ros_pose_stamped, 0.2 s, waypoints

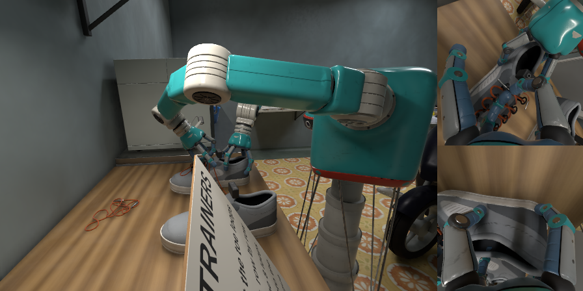R 370 172 54, 9 39 -92, -99 16 -3, 91, tips 0 -57 123, 59 0 123, 0 48 123, -54 0 123. L 441 214 101, -51 -37 -78, -60 -50 63, 1, tips 0 8 110, 86 0 116, 0 -7 110, -87 0 116. Base. Camera 100 817 364, 43 -85 -30, -89 -45 -3
right_pose: {position: {x: 0.3697, y: 0.1721, z: 0.0536}, orientation: {x: -0.635, y: 0.744, z: 0.123, w: 0.165}}
right_gripper: {position: 0.0914}
right_thumb: {thumb_x: 0.0000, thumb_y: -0.0569, thumb_z: 0.1226}
right_index: {index_x: 0.0587, index_y: 0.0000, index_z: 0.1232}
right_middle: {middle_x: 0.0000, middle_y: 0.0479, middle_z: 0.1230}
right_ring: {ring_x: -0.0536, ring_y: 0.0000, ring_z: 0.1229}
left_pose: {position: {x: 0.4408, y: 0.2140, z: 0.1013}, orientation: {x: 0.851, y: -0.408, z: -0.159, w: 0.292}}
left_gripper: {position: 0.0011}
left_thumb: {thumb_x: 0.0000, thumb_y: 0.0078, thumb_z: 0.1102}
left_index: {index_x: 0.0860, index_y: 0.0000, index_z: 0.1159}
left_middle: {middle_x: 0.0000, middle_y: -0.0067, middle_z: 0.1101}
left_ring: {ring_x: -0.0868, ring_y: 0.0000, ring_z: 0.1160}
base: {forward: 0.0000, left: 0.0000, turn_left: 0.000}

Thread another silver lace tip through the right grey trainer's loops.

right_pose: {position: {x: 0.3695, y: 0.1720, z: 0.0527}, orientation: {x: -0.635, y: 0.744, z: 0.125, w: 0.163}}
right_gripper: {position: 0.0766}
right_thumb: {thumb_x: -0.0010, thumb_y: -0.0218, thumb_z: 0.1175}
right_index: {index_x: 0.0177, index_y: -0.0140, index_z: 0.1172}
right_middle: {middle_x: -0.0080, middle_y: 0.0138, middle_z: 0.1150}
right_ring: {ring_x: -0.0056, ring_y: -0.0120, ring_z: 0.1099}
left_pose: {position: {x: 0.4392, y: 0.2163, z: 0.1014}, orientation: {x: 0.850, y: -0.408, z: -0.159, w: 0.292}}
left_gripper: {position: 0.0144}
left_thumb: {thumb_x: 0.0000, thumb_y: 0.0147, thumb_z: 0.1112}
left_index: {index_x: 0.0942, index_y: 0.0000, index_z: 0.1101}
left_middle: {middle_x: 0.0000, middle_y: -0.0132, middle_z: 0.1108}
left_ring: {ring_x: -0.0945, ring_y: 0.0000, ring_z: 0.1099}
